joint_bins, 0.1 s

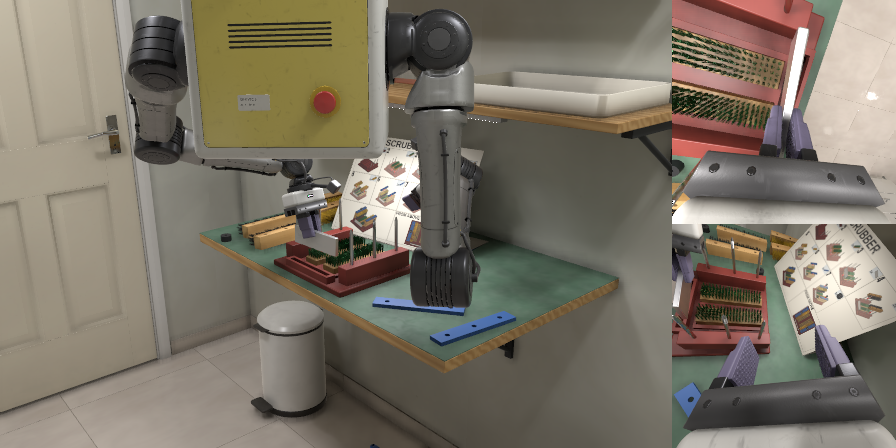R joints -18 1 9 131 42 -60 110, 399 -209 223, 79 44 -44, 61 -64 47, 70. L joints 55 27 -88 91 -102 71 -67, 425 57 113, -25 -24 -94, -77 64 5, 10. Torso joints 528. Base. Camera -1093 -216 638, 94 13 -31, 13 -99 -3

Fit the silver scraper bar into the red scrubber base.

130 122 131 129 119 121 140 191 126 130 127 127 127 125 119 0 128 128 128 128
